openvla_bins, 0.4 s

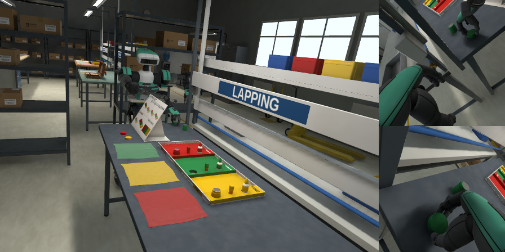R -124 -30 2292, -10 95 28, 79 25 -56, 37, tips 15 19 124, 24 72 125, 6 71 125, -10 42 56, -22 42 51. L -30 -225 2554, -11 96 28, -35 -30 89, 66, tips 15 -6 124, 24 -87 125, 6 -87 125, -10 -40 66, -21 -39 59. Base. Camera 1491, 11 -96 -27

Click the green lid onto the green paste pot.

110 96 142 126 135 131 59 128 128 128 128 128 128 128 128 128 128 128 128 128 128 128 128 128 128 128 128 128 175 128 128 128 128 128 128 128 128 128 128 128 128 128 128 128 128 128 128
